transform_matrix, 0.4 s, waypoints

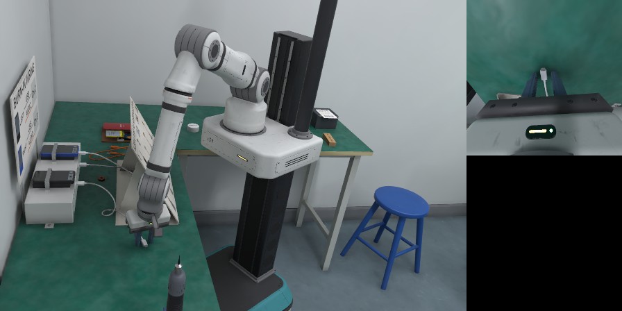R 533 101 15, -9 -26 -96, 96 -28 -1, 29. Base. Camera 1149 941 828, -67 -60 -44, -70 70 13
matrix: 0.270 0.959 -0.090 0.533 0.924 -0.284 -0.256 0.101 -0.271 -0.014 -0.963 0.015; gripper: 0.029
base: 0.000 0.000 0.000

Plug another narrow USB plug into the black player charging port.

matrix: 0.262 0.961 -0.087 0.533 0.926 -0.276 -0.257 0.101 -0.271 -0.014 -0.963 0.014; gripper: 0.000
